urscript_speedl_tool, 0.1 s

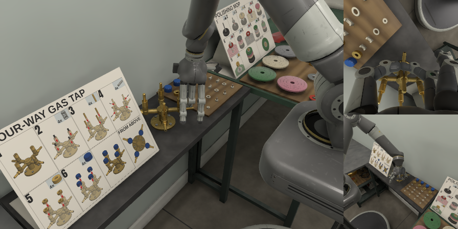R 52 647 916, -10 99 -1, 12 0 -99, 0, tips 0 -11 157, 30 95 176, 0 6 159, -30 106 172. Base. Camera 727, 0 61 79, 100 0 0

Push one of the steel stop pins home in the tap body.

speedl(in_tool([-0.003, 0.001, -0.008, 0.00, 0.00, 0.00]), a=5)
rq_move(255)
set_thumb([0.000, 0.000, 0.000])
set_index([0.000, 0.000, 0.000])
set_middle([0.000, 0.000, 0.000])
set_ring([0.000, 0.000, 0.000])
set_base([0.000, 0.000, 0.00])
